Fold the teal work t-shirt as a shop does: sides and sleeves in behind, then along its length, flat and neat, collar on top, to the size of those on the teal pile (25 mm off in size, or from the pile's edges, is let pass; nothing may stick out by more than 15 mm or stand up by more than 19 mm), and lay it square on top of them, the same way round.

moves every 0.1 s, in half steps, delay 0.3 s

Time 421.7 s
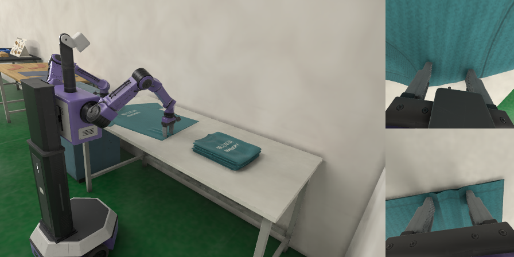C523 R476675627501600500449500414062e445571567 L344675706500600500449500414066e276580677

R500506502500500502490
hold
R502506500500500500504 L500506502500500502503
R502508500500500500496 L500506502500500502495
R502506500500500500490 L500506502500500502490
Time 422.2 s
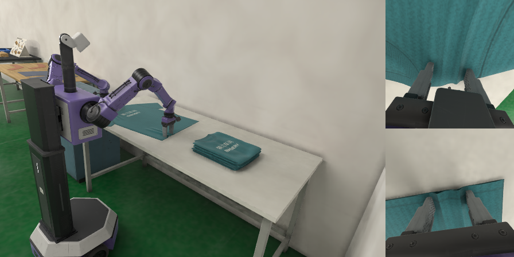C523 R476675627500600500449500414059e445571567 L344675706501600501449501414060e276580677

hold
R500506500500500500503 L500504500500500500504
R500508500500500500496 L500506500500500500496
hold
R500506500
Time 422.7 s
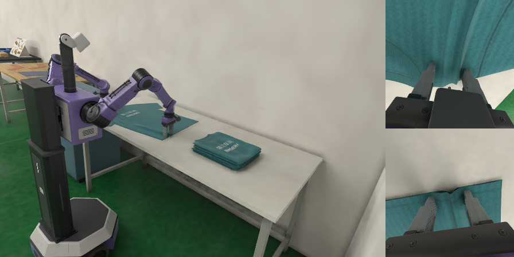C523 R476675627500600500449500414053e445571567 L344675706500600500449500414053e276580677

hold
R502506500500500500492 L500506502500500500492
hold
L500506502500500500503
hold
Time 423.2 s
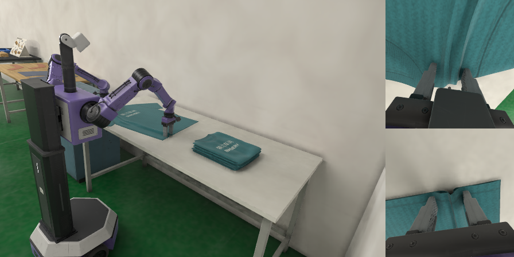C523 R476675627500600500449500414042e445571567 L344675706500600501449501414041e276580677

R500508502500500500494 L500506500500500502490
L500506500500500502490
R500506500 L500506500500500502490
L500506502498500500504
R502506500500500502493 L500506502498500500496
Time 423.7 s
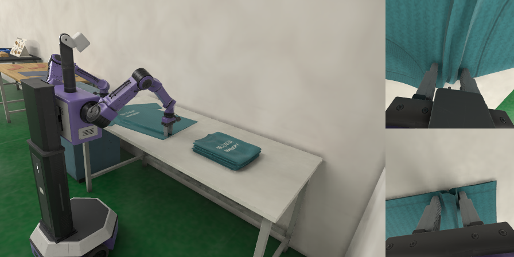C523 R476675627501600500449500414036e445571567 L344675706500600501449501414034e276580677

hold
R501508502
hold
R500506500500500500494 L500506500500500502492
hold
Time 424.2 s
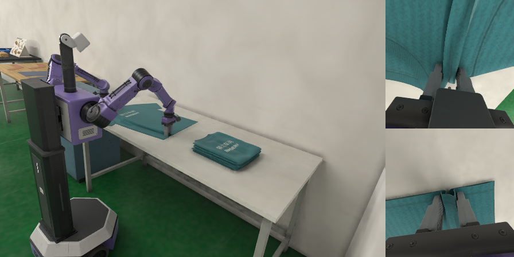C523 R476675627500600500449500414029e445572567 L344675706501600500449500414030e276581677

hold
R502508500
R502508500500500500494 L500508500500500500494
L500506500
R500506500
